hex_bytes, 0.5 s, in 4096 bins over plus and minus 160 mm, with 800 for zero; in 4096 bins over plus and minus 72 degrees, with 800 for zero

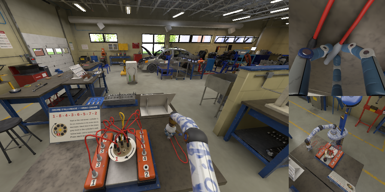R 227 736 624, -5 100 8, -98 -3 -17, 22, tips 0 -18 147, 16 10 147, -17 10 148. Base. Camera 752, 0 46 89, 100 0 0

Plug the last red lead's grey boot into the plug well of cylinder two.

800800800804801800FAA8008DF74C6E775870091F74F708800800800
